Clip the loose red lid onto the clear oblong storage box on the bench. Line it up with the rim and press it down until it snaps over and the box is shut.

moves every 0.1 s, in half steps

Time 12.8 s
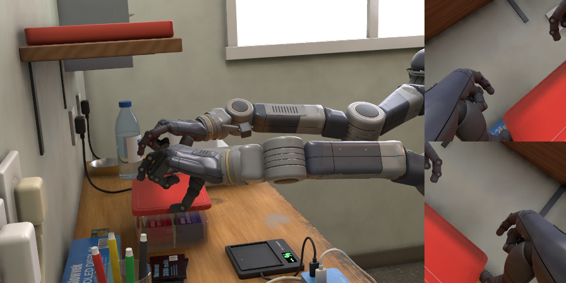C513 R464574520438571465439429464043t515508619i515587620m506543574r490540566l478539560e586567557 L471574470431571516568571482043t515493619i515413620m506456574r490460566l479461560e598569468

R505512496 L503510511
R505524496 L501522510
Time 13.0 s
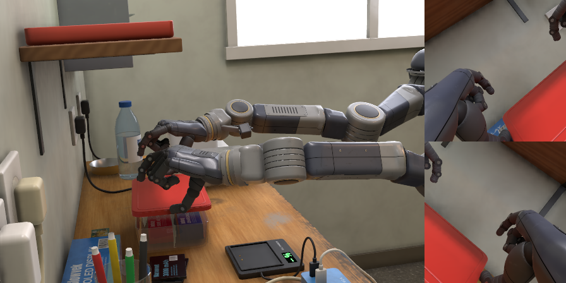C513 R464575521438571465439429464043t515508619i515587620m506543574r490540566l478539560e586567557 L471575470431571516568571482043t515493619i515413620m506456574r490460566l479461560e598570468

R503526495 L501524510
R505522496 L503520511t506499500
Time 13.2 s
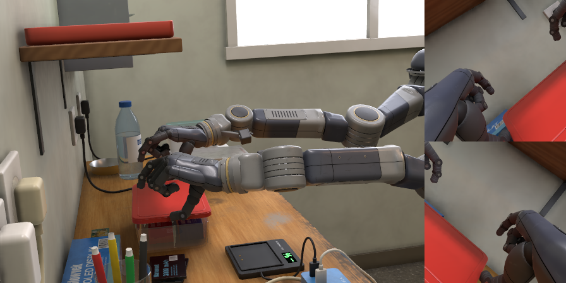C513 R464578521438571465439429464043t515508619i515587620m506543574r490540566l478539560e586569557 L470578470431571516568571482043t515493619i515413620m506456574r490460566l479461560e598571469

R505516496 L503514511
R505512496t505501499 L504510509t506498500
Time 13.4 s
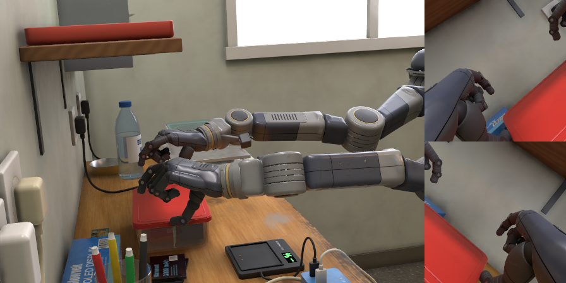C513 R464580521438571465439429464043t515508619i515587620m506543574r490540566l478539560e586570558 L470580470431571516568571482043t515493619i515413620m506456574r490460566l479461560e598572469

R505508496 L504504509
Lt505498499
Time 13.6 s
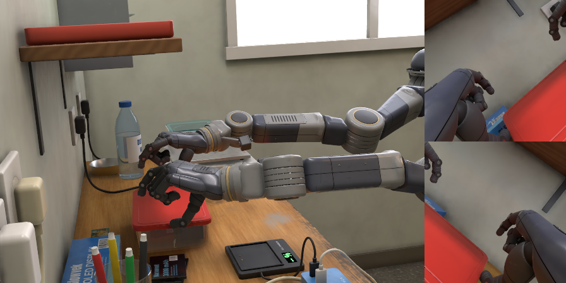C513 R464581521438571465439429464042t515508618i515587620m506543574r490540566l478539560e586570558 L471581470431571516568571482042t515492619i515413620m506456574r490460566l479461560e598572469

R504500500 L502498504
R503498506t504501500 L504496498
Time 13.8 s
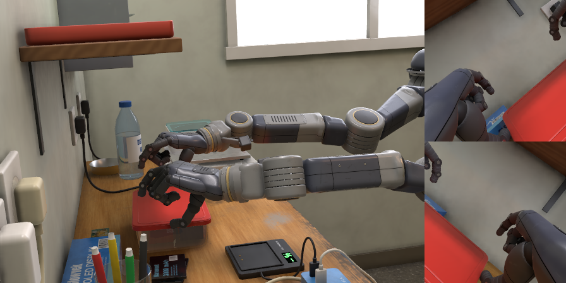C513 R464581521438571465439429464042t515508618i515587620m506543574r490540566l478539560e586570558 L470581470431571517568571482042t515491619i515413620m506456574r490460566l479461560e598572470

R503496511 L506492494t504500500
R502494513t502501500 L507492492
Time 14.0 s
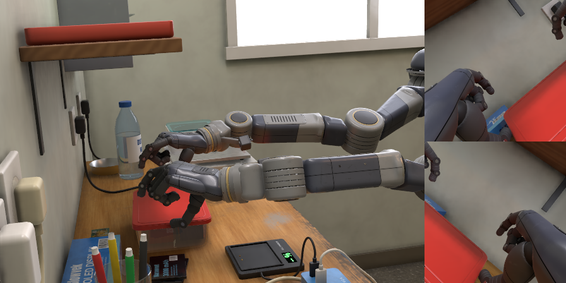C513 R464581522439571465439429464042t518509618i515587620m506543574r490540566l478539560e586571558 L470581469431571517568571482041t518491618i515413620m506456574r490460566l479461560e598572470

R501494510t499500500 L506494494t499501500
Rt497498501 L505496499t497501501
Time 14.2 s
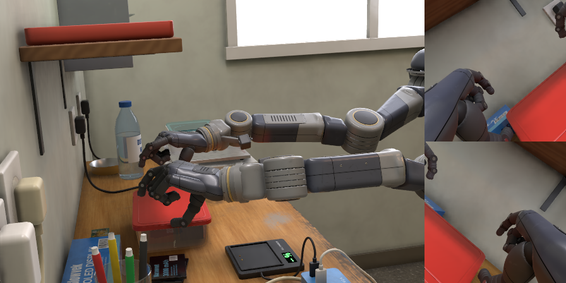C513 R464580523439571465439429464041t518509618i515587620m506543574r490540566l478539560e586571558 L471580468431570517568571482042t519492619i515413620m506456574r490460566l479461560e598571469

R502498504 Lt496501501
hold
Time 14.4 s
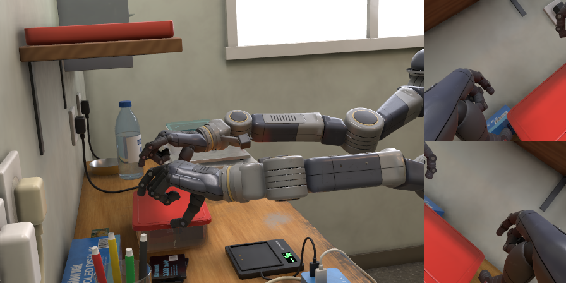C513 R464580523439571465439429464043t516507619i515587620m506543574r490540566l478539560e586571558 L471580468431570517568571482043t516492619i515413620m506456574r490460566l479461560e598571469

R503498502 Lt499501500
hold
hold
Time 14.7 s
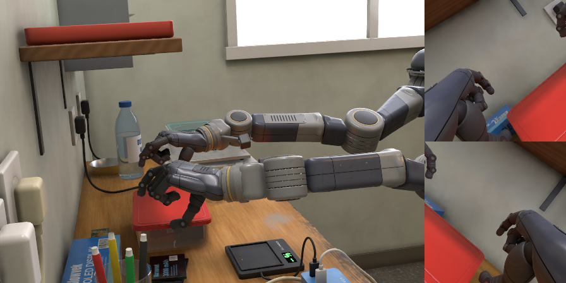C513 R464580523439571465439429464043t515507619i515587620m506543574r490540566l478539560e586571558 L471580468431570517568571482043t515493619i515413620m506456574r490460566l479461560e598571469

L508498502
hold
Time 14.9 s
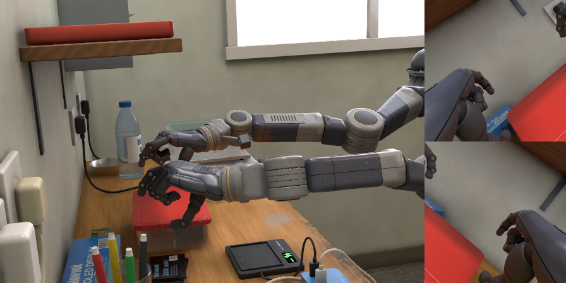C513 R464580523439571465439429464043t515507619i515587620m506543574r490540566l478539560e586571558 L471580468431570517568571482044t515493619i515413620m506456574r490460566l479461560e598572469

hold
hold
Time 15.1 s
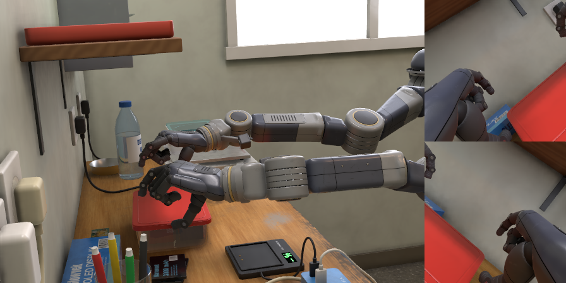C513 R464580523439571465439429464043t515507619i515587620m506543574r490540566l478539560e586571558 L471580468431570517568571482044t515493619i515413620m506456574r490460566l479461560e598572469

R504482498 L505480507
R504468489 L503468515
